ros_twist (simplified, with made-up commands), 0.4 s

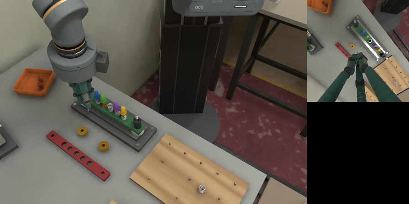R 460 -356 172, -12 -5 -99, -79 62 6, 11. Base. Camera 940 -192 737, -64 2 -77, 3 100 0

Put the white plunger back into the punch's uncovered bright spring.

twist: {linear: {x: -0.127, y: 0.103, z: -0.010}, angular: {x: 0.11, y: -0.25, z: 0.00}}
gripper: {position: 0.007}
cmd_vel: {linear: {x: 0.000, y: 0.000}, angular: {z: 0.000}}
